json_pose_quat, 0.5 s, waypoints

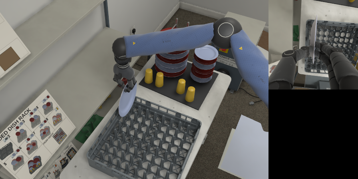R 967 -93 1079, 6 -8 -100, -92 -38 -2, 0, tips 0 -10 175, 15 9 178, -15 9 178. Base. Camera 168 544 2219, 50 -44 -75, -67 -74 -1
{"arm": {"position": [0.967, -0.093, 1.079], "rotation": [0.016, 0.830, -0.556, 0.045], "gripper": 0.000, "thumb": [0.000, -0.010, 0.175], "index": [0.015, 0.009, 0.178], "middle": [-0.015, 0.009, 0.178]}, "base": [0.000, 0.000, 0.000]}

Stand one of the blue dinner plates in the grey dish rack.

{"arm": {"position": [0.963, -0.088, 1.001], "rotation": [0.043, 0.825, -0.563, 0.028], "thumb": [0.000, 0.009, 0.165], "index": [0.015, -0.014, 0.165], "middle": [-0.015, -0.013, 0.167]}}
